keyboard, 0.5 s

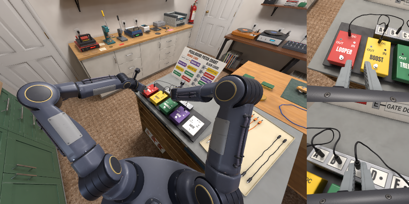R 200 586 563, 28 70 65, 92 0 -40, 10. L -63 508 564, 44 71 55, 77 0 -63, 22. Base. Camera 687, 0 77 64, 100 0 0

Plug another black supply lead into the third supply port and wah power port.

R> d2 x10 L> d1 s1
